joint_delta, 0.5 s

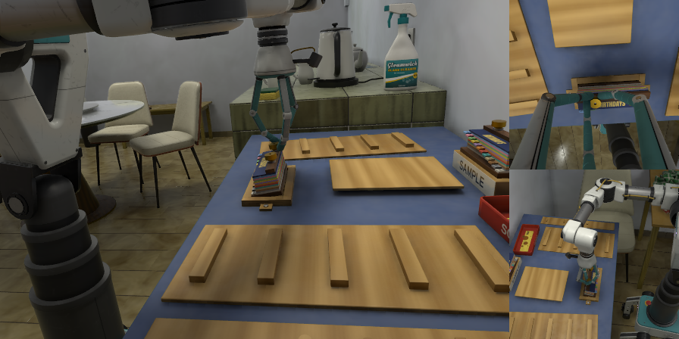R joints 99 -2 -87 83 -89 93 22, 447 196 880, 0 0 -100, -46 -89 0, 11, tips 0 -7 196, 9 10 197, -10 -11 194. Torso joints 253. Camera 606 -539 1084, -27 91 -32, 96 26 -8

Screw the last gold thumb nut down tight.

R501499501500501501499530t500481503i517506502m483517505
